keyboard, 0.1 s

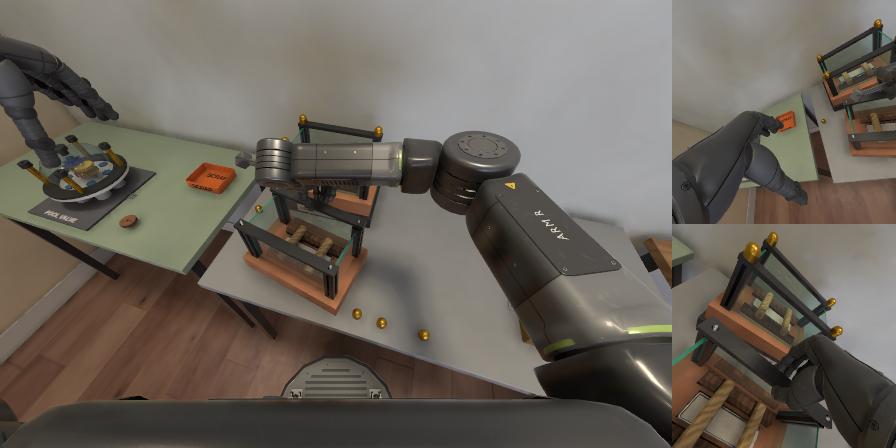R -54 440 422, 8 100 -1, 41 -3 91, 21, tips 15 27 125, 21 63 126, 5 63 125, -12 58 121, -27 58 110. L -356 177 302, 0 100 0, 0 0 -100, 96, tips 15 12 123, 21 -106 124, 4 -106 125, -13 -107 122, -28 -104 102. Base. Head 0 51. Camera 649, 0 79 62, 100 0 0

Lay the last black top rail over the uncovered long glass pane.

R> f2 x15
